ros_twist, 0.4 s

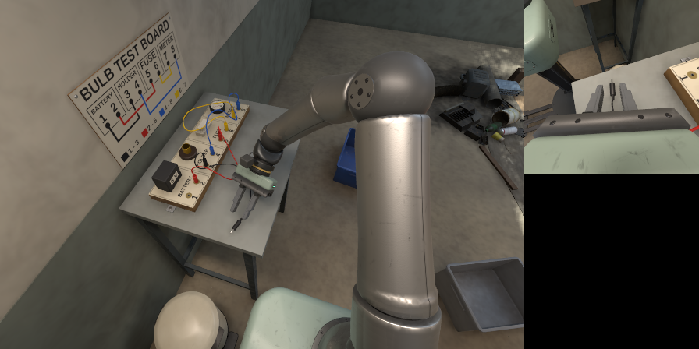R 292 330 875, -74 20 -64, 26 96 0, 30. Camera 2 172 1504, 55 18 -81, 31 -95 0

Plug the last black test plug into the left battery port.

twist: {linear: {x: -0.030, y: 0.009, z: -0.084}, angular: {x: 0.00, y: 0.00, z: 0.00}}
gripper: {position: 0.030}
